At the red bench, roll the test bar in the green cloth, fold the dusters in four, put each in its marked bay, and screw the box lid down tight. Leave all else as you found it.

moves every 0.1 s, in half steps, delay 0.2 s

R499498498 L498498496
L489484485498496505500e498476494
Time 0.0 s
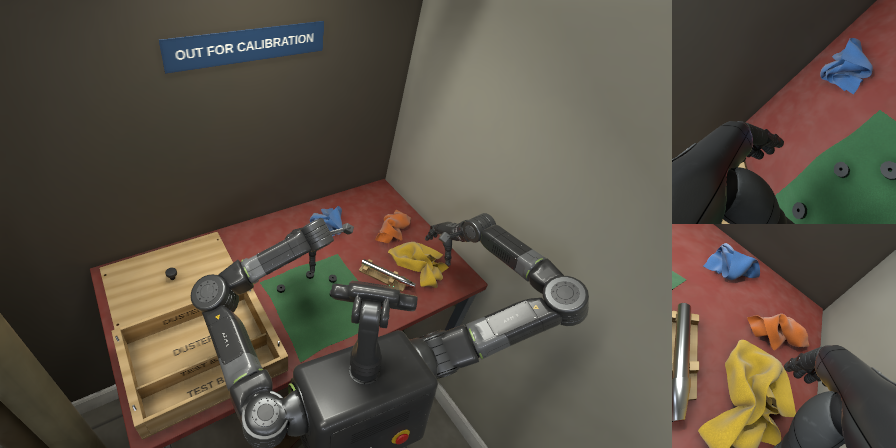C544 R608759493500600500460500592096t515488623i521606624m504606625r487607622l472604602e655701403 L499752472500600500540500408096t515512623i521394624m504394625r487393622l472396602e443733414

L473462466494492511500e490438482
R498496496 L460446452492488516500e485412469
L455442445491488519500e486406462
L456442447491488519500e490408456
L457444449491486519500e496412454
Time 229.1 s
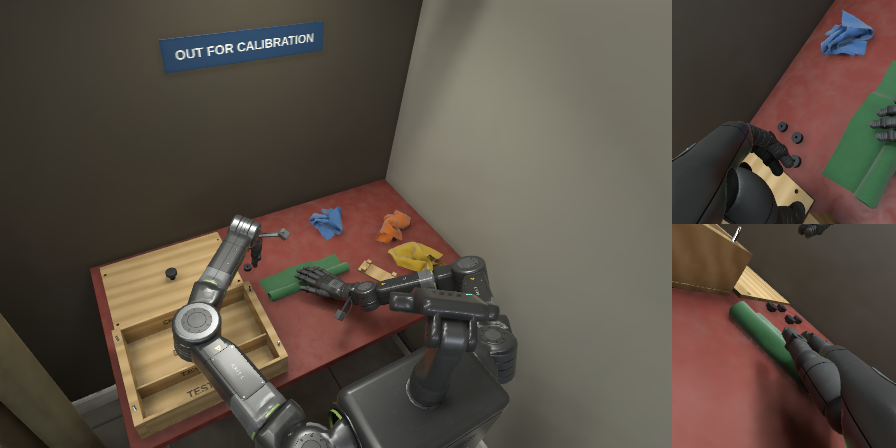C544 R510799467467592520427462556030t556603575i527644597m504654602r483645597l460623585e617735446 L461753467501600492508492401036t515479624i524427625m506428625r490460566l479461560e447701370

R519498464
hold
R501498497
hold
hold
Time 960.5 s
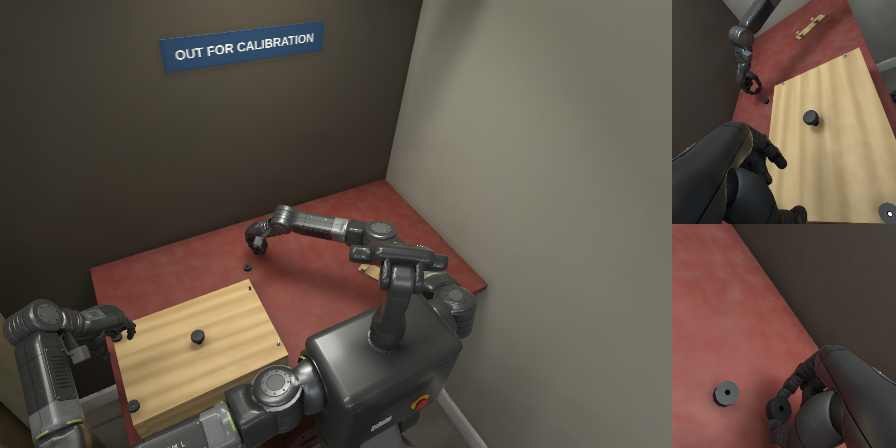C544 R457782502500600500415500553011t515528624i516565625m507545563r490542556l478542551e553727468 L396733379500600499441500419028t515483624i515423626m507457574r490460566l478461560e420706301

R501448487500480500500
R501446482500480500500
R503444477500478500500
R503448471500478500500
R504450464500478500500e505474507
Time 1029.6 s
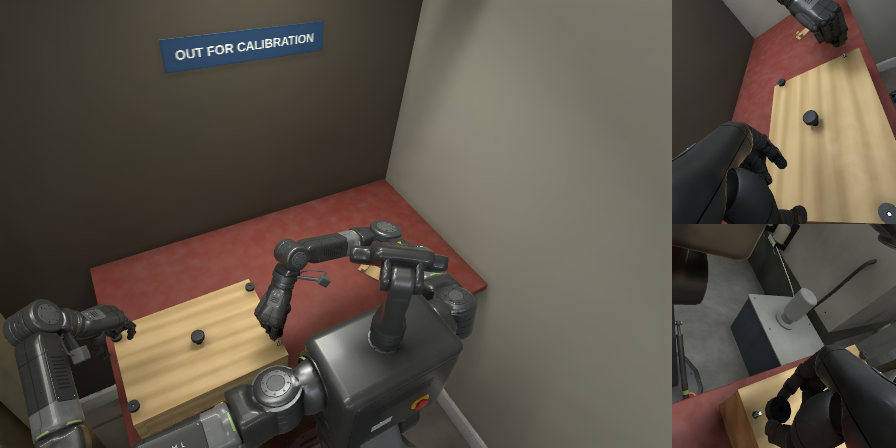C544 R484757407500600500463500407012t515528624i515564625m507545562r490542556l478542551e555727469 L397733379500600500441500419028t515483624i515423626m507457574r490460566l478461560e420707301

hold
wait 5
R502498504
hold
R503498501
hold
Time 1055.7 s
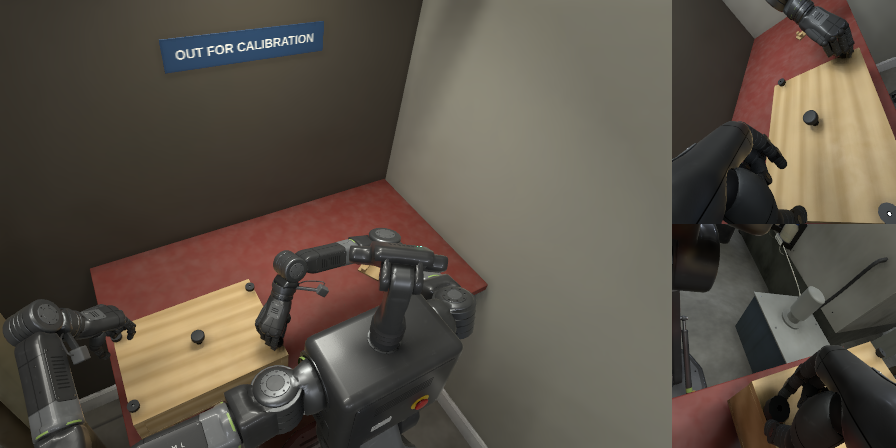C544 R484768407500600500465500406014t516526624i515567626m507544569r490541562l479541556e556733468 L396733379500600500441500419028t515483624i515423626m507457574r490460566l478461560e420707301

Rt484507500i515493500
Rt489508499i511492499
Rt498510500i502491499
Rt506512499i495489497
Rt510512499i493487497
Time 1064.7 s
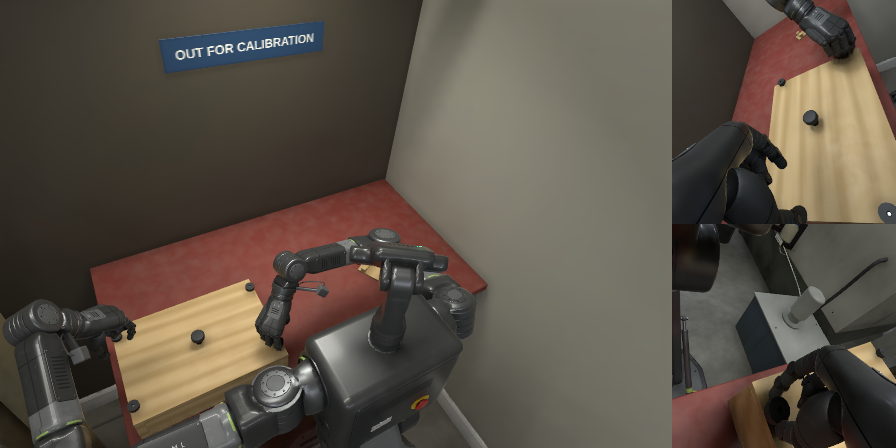C544 R484768407500600500465500406006t505531624i525561626m507544569r490541562l479541556e556733468 L396733379500600500441500419028t515483624i515423626m507457574r490460566l478461560e420707301

Rt511513496
hold
Rt504499499i499503500
Rt503496499i499505500
Rt500497500i500504500
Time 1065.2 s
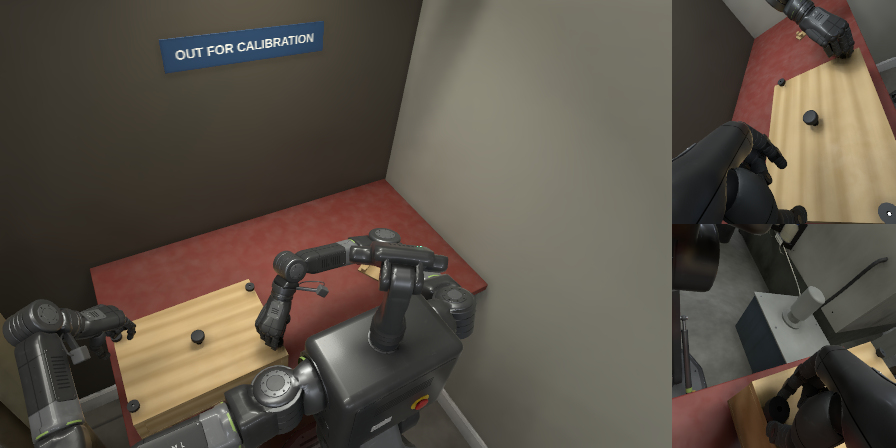C544 R484768407500600500465500406012t514527625i515564625m507544569r490541562l479541556e556733468 L396733379500600500441500419028t515483624i515423626m507457574r490460566l478461560e420707301

Rt493499500i506502500
Rt486503500i513498500
Rt484507500i515494500
Rt489508500i510492500
Rt498509500i502491499
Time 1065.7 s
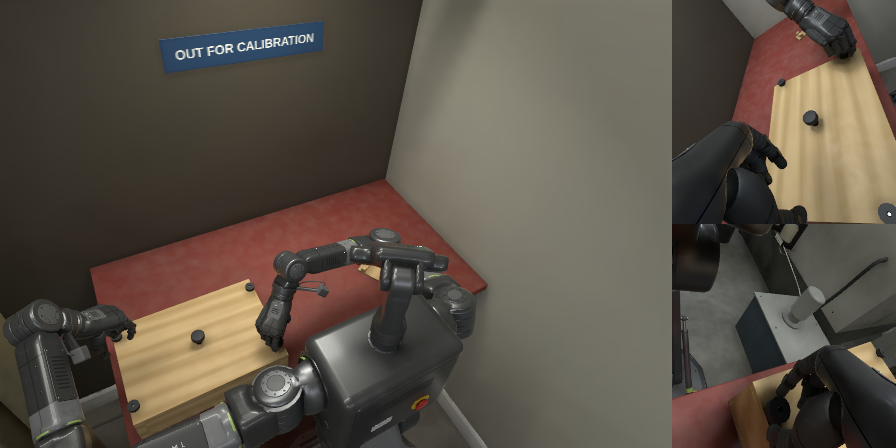C544 R484768407500600500465500406017t509524624i522568626m507544569r490541562l479541556e556733468 L397733379500600500441500419028t515483624i515423626m507457574r490460566l478461560e420707301

Rt506512499i495488497
Rt510512498i493487496
Rt511508499i494490497
Rt511507499i494491497
Rt511507499i493491497
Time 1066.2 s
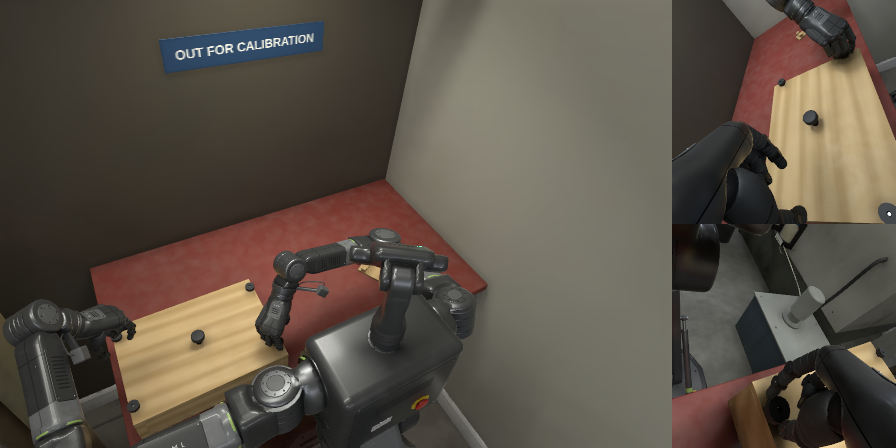C544 R484768407500600500465500406002t501534624i529559625m507544569r490541562l479541556e556733468 L397733379500600500441500419028t515483624i515423626m507457574r490460566l478461560e420707301

Rt512508498i493491496
Rt513509498i493490496
Rt513510497i494490496
Rt513511497i495489496
Rt511513496i496488496
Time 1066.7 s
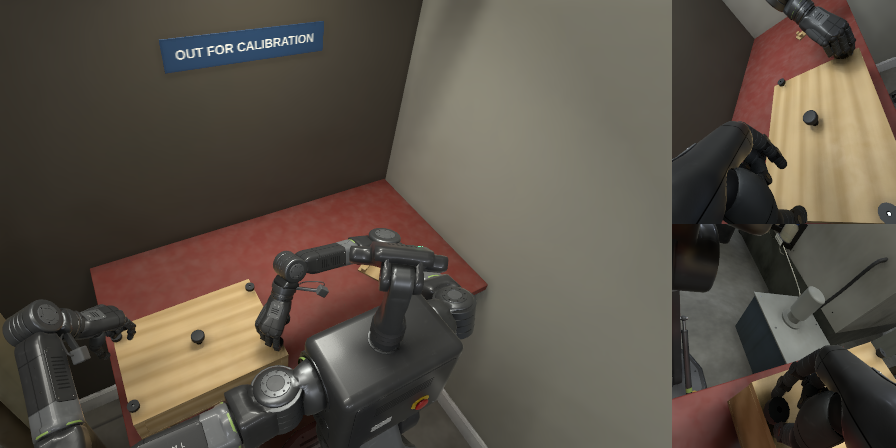C544 R484768406500600500465500406009t507530624i522563626m507544569r490541562l479541556e556733468 L396733379500600500441500419028t515483624i515423626m507457574r490460566l478461560e420707301

Rt510514496
Rt504499500i498501500
Rt502496500i499504500
Rt500496499
Rt496497499i504502499
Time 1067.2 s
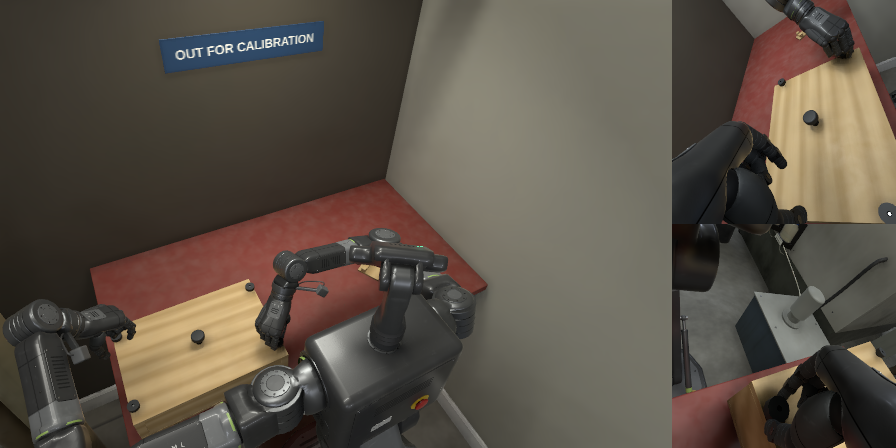C544 R484768407500600500465500406013t516527625i515566626m507544569r490541562l479541556e556733468 L396733379500600500441500419028t515483624i515423626m507457574r490460566l478461560e420707301

Rt489501500i510499500
Rt484505500i514495500
Rt486508500i513493500
Rt494509500i506492499
Rt504511499i498490498
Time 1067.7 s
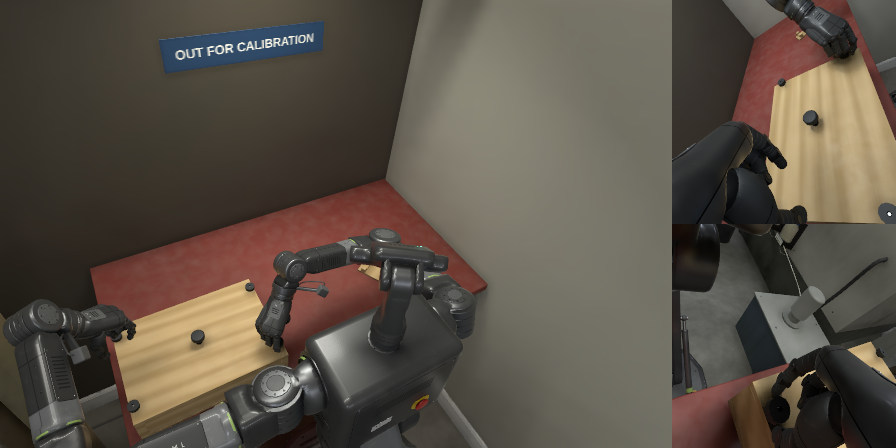C544 R484768407500600500465500406013t503527624i528565626m507544569r490541562l479541556e556733468 L397733379500600500441500419028t515483624i515423626m507457574r490460566l478461560e420707301

Rt509513499i493488497
Rt511508499
Ri494491497
Rt511507499i494492497
Rt511507498i494492496
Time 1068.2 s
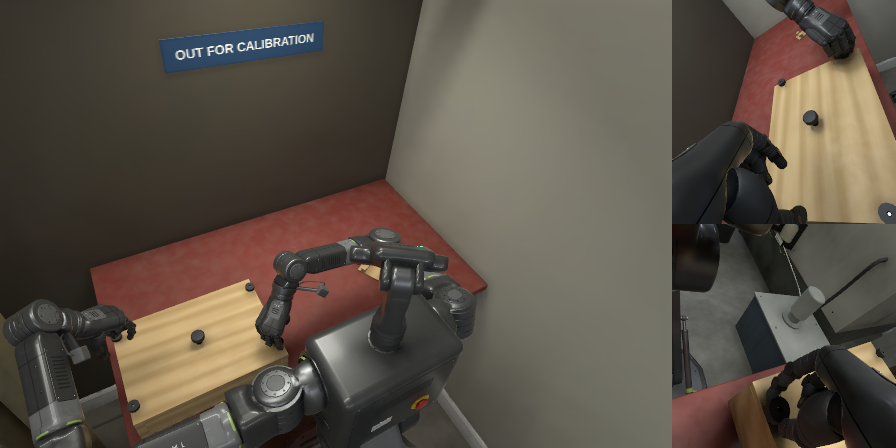C544 R484768407500600500465500406002t502534624i529558625m507544569r490541562l479541556e556733468 L397733379500600500441500419028t515483624i515423626m507457574r490460566l478461560e420707301

Rt512508497i494491496
Rt512509497i493491496
Rt512511496i493490496
Rt511512496i494489496
Rt509513496
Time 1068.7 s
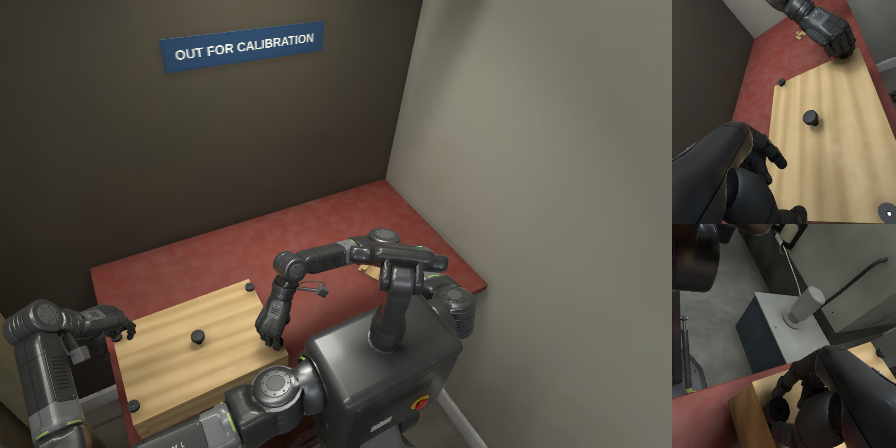C544 R484768406500600500465500406009t509529624i521562626m507544569r490541562l479541556e556733468 L396733379500600500441500419028t515483624i515423626m507457574r490460566l478461560e420707301

Rt504500500i498501500
Rt502498500i499503500
Rt502496500i499505500
Rt499497500i501504500
Rt492499500i508501500
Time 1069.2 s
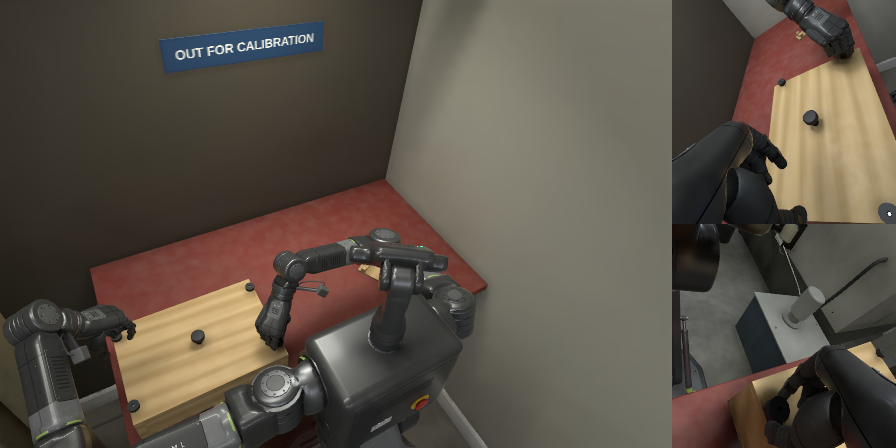C544 R484768407500600500465500406014t516526624i515566626m507544569r490541562l479541556e556733468 L396733379500600500441500419028t515483624i515423626m507457574r490460566l478461560e420707301

Rt485503500i514497500
Rt484507500i515493500
Rt491509500i509492500
Rt500510499i500490498
Rt508512499i494488497
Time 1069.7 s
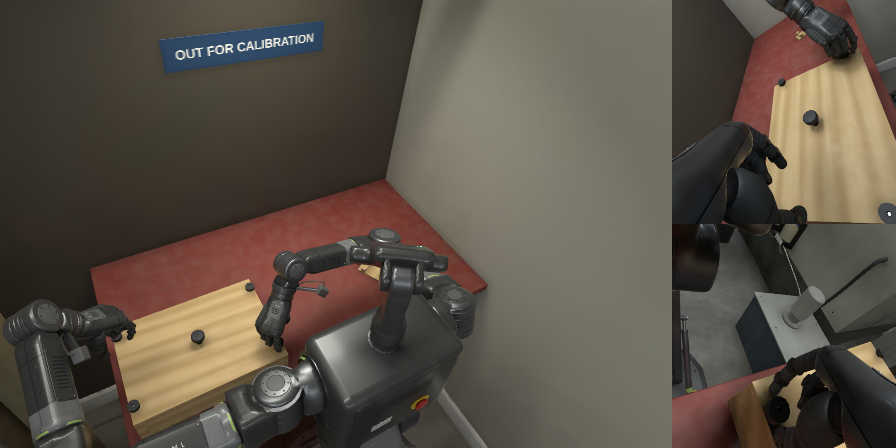C544 R484768407500600500465500406011t500528625i530564626m507544569r490541562l479541556e556733468 L396733379500600500441500419028t515483624i515423626m507457574r490460566l478461560e420707301

Rt510512498i493488496
Rt510507499i494491497
Rt510507499
Rt511507499i494492497
Rt512508498i493492496
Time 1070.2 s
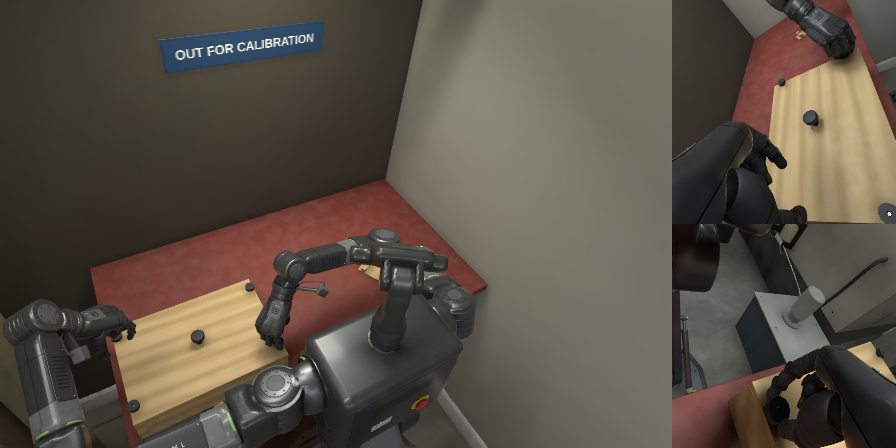C544 R484768407500600500465500406003t502534624i528558625m507544569r490541562l479541556e556733468 L397733379500600500441500419028t515483624i515423626m507457574r490460566l478461560e420707301

Rt513509497i493491496
Rt513510496i493490496
Rt512512496i494489496
Rt511513496
Rt509514496
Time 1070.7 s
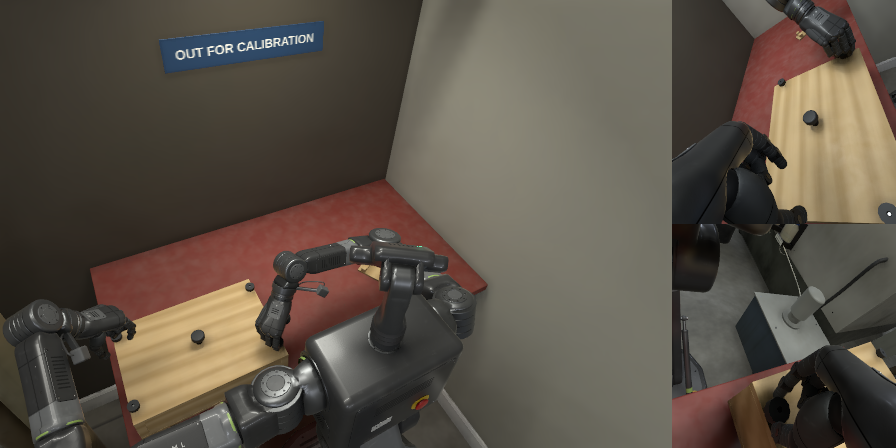C544 R484768406500600500465500406010t509528624i520563626m507544569r490541562l479541556e556733468 L397733379500600500441500419028t515483624i515423626m507457574r490460566l478461560e420707301

Rt504500499i498502500
Rt503497499i499505500
Rt501497500
Rt495498500i505503500
Rt487502500i511499500
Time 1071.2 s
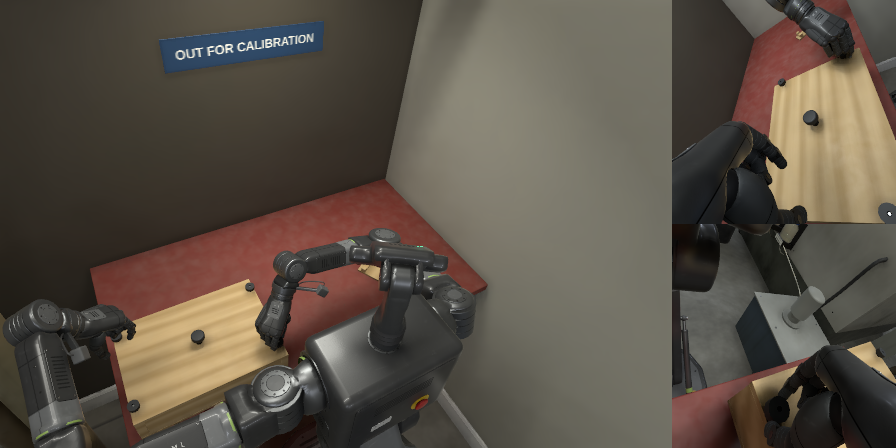C544 R484768407500600500465500406015t516525624i515567625m507544569r490541562l479541556e556733468 L396733379500600500441500419028t515483624i515423626m507457574r490460566l478461560e420707301

Rt484506500i515494500
Rt488508500i512492500
Rt496509500i504491499
Rt505511500i496489498
Rt510513499i493487497
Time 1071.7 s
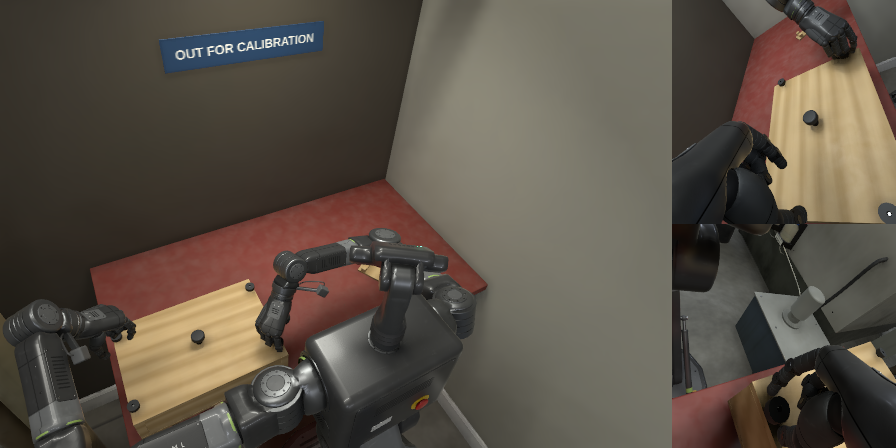C544 R484768407500600500465500406008t499530624i531562626m507544569r490541562l479541556e556733468 L396733379500600500441500419028t515483624i515423626m507457574r490460566l478461560e420707301

Rt511508499i494490497
R503500501i494491497
Rt511508498i494491496
Rt512508498i494491496
Rt513509498i493491496
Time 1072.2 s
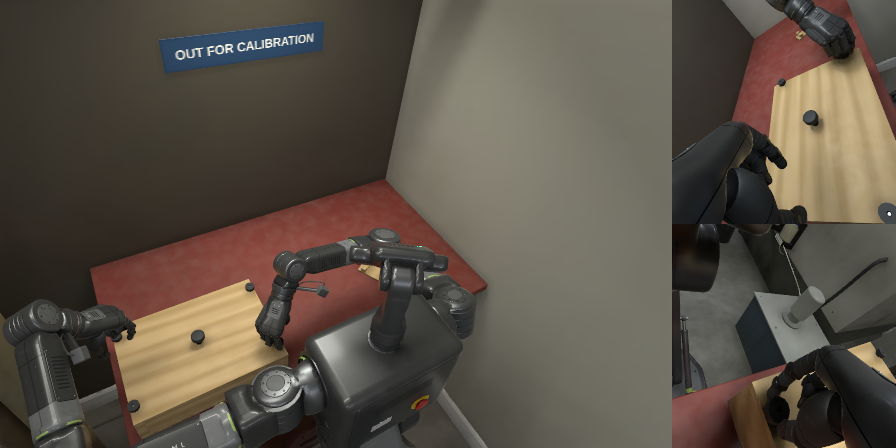C544 R484768407500600500465500406004t502533624i528559626m507544569r490541562l479541556e556733468 L396733379500600500441500419028t515483624i515423626m507457574r490460566l478461560e420707301

Rt514509497i493491496
Rt514510497i493490496
Rt514512496i495489496
hold
Rt508512497i499489497
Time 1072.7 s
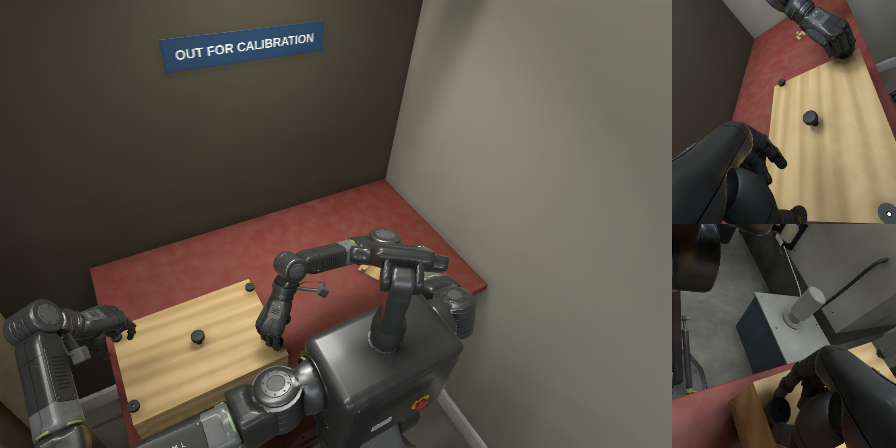C544 R484768406500600500465500406010t508529624i519563626m507544569r490541562l479541556e556733468 L397733379500600500441500419028t515483624i515423626m507457574r490460566l478461560e420707301

Rt508505499i499496499
Rt508497500i498504500
Rt507495500i498505500
hold
Rt500498500
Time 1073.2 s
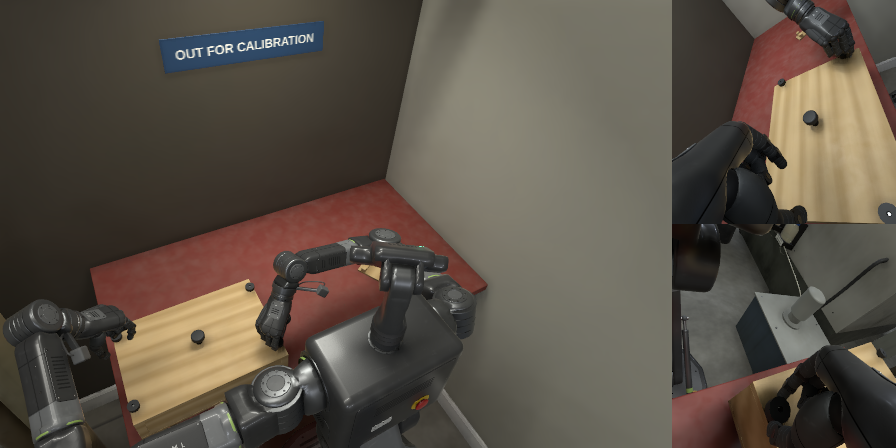C544 R484768407500600500465500406014t515526624i515566626m507544569r490541562l479541556e556733468 L397733379500600500441500419028t515483624i515423626m507457574r490460566l478461560e420707301

Rt499499500i500501500
Ri501501500
Ri500501500m500500501
Rt499501501m500500502r500500502l500499501
Rl500500502
Ri500496500m500499504r500499503l500499503
Rt500506500i500494500
Ri500493500r500499502
Rt500506500i501493500
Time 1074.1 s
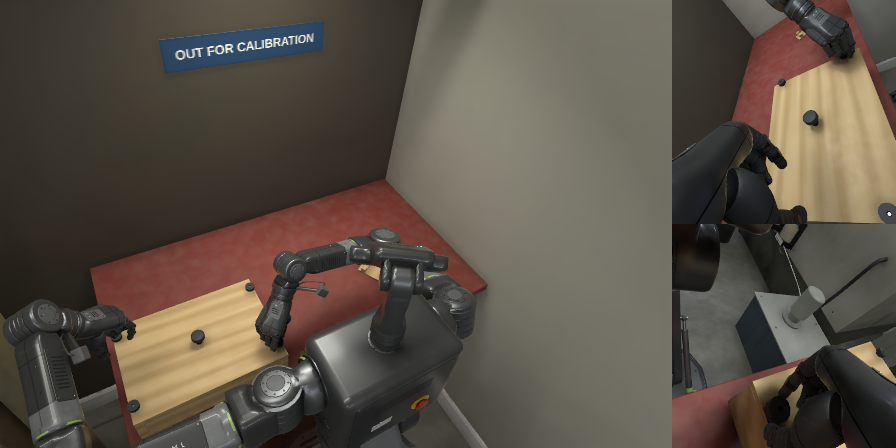C544 R484768407500600500465500406016t515524625i515568626m507544573r490541565l478540559e556733468 L397733379500600500441500419028t515483624i515423626m507457574r490460566l478461560e420707301

Rt500506498i501492498
Rt502520493i504479492m500500498r500501498l501500498
Rt504533486i506467484m500500497r500500497
Rt505537483i507464481m500500497r500500497l501500497
Rt504537483i506464481m500500497r500500497
Rm500500497r500500497l500500498
Ri507464481m500500497r500500497l500500498
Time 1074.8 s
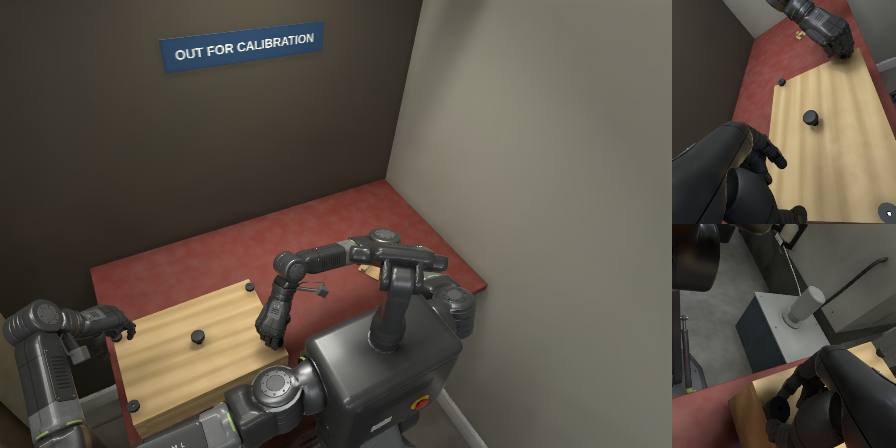C544 R484768407500600500465500406009t515529624i516563626m507543572r490540564l479540557e556733468 L396733379500600500441500419028t515483624i515423626m507457574r490460566l478461560e420707301

Rm500500497r500500497l500500498
hold
Rt506537483m500500497r500501497l500501498
R503498501501504502500
R502498499501512502500m500500497l500501498
R502498499500518500500
